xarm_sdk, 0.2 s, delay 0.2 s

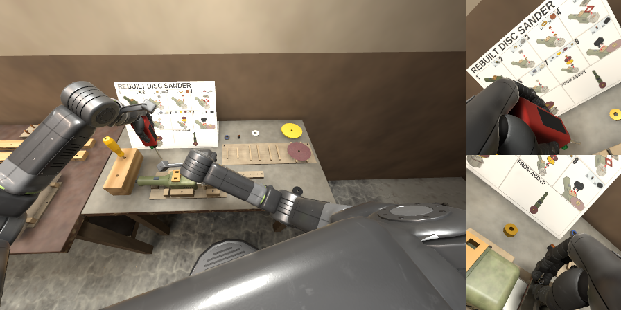R 419 -13 79, 0 0 -100, 97 -26 0, 3, tips 15 38 124, 24 56 126, 6 56 125, -10 41 66, -21 39 59. L 521 136 231, 0 0 -100, -98 19 0, 36, tips 15 -21 124, 21 -71 126, 4 -71 125, -13 -70 120, -28 -67 109. Base. Head -17 53. Camera 66 -21 640, 56 -18 -81, -30 -95 0
right.set_servo_cartesian([418.6, -12.5, 79.3, -179.8, -0.1, 74.8])
right.set_gripper_position(30)
right.move_thumb(14.5, 37.5, 124.4)
right.move_index(24.1, 55.6, 125.7)
right.move_middle(6.3, 56.3, 125.0)
right.move_ring(-9.6, 40.7, 65.5)
right.move_little(-21.3, 39.0, 59.4)
left.set_servo_cartesian([521.0, 136.3, 231.4, 179.9, 0.0, -101.1])
left.set_gripper_position(317)
left.move_thumb(14.6, -20.6, 124.2)
left.move_index(20.5, -71.4, 125.7)
left.move_middle(3.8, -71.3, 125.4)
left.move_ring(-12.7, -69.7, 120.2)
left.move_little(-27.7, -67.2, 109.0)
base.move(0.0, 0.0, 0.0)
head.move(-17.4, 53.5)

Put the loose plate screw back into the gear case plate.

right.set_servo_cartesian([418.8, -14.7, 79.2, -179.8, -0.2, 74.8])
right.set_gripper_position(0)
right.move_thumb(15.4, 42.8, 123.6)
right.move_index(23.4, 49.1, 125.0)
right.move_middle(6.3, 51.5, 125.0)
right.move_ring(-9.6, 40.7, 65.1)
right.move_little(-21.1, 39.0, 59.3)
left.set_servo_cartesian([521.1, 136.1, 232.4, 179.9, 0.0, -101.1])
left.set_gripper_position(186)
left.move_thumb(16.4, -57.6, 111.1)
left.move_index(20.4, -51.4, 119.7)
left.move_middle(4.1, -61.3, 122.4)
left.move_ring(-11.6, -62.7, 118.3)
base.move(-0.1, 0.1, 0.0)
